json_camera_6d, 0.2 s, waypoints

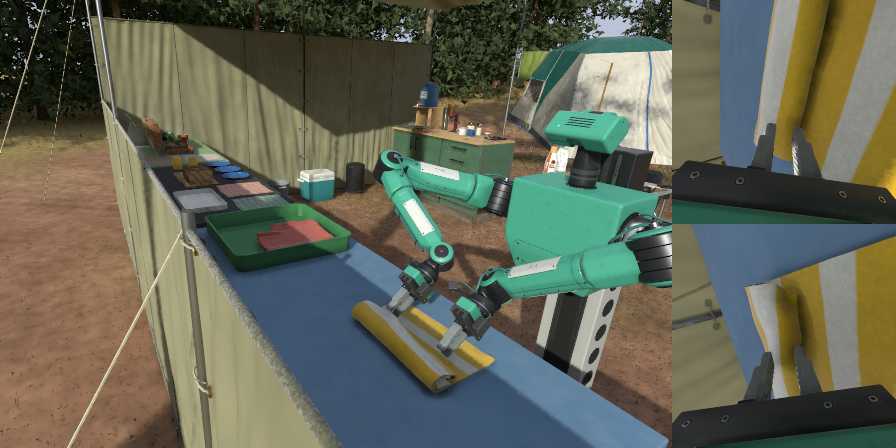R 163 241 1147, -69 70 -18, 51 65 57, 25. L 264 301 989, -69 70 -19, 51 65 56, 20. Base. Camera 670, 3 -94 -34
{"right": {"position": [0.163, 0.241, 1.147], "rotation": [-0.514, -0.304, 0.802, 0.505, 0.649, 0.569], "gripper": 0.025}, "left": {"position": [0.264, 0.301, 0.989], "rotation": [-0.513, -0.293, 0.807, 0.508, 0.654, 0.561], "gripper": 0.020}, "base": [0.000, 0.000, 0.000]}

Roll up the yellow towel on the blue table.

{"right": {"position": [0.165, 0.224, 1.141], "rotation": [-0.506, -0.309, 0.805, 0.583, 0.566, 0.583], "gripper": 0.030}, "left": {"position": [0.266, 0.284, 0.983], "rotation": [-0.511, -0.297, 0.806, 0.583, 0.570, 0.579], "gripper": 0.030}, "base": [0.000, 0.000, 0.000]}
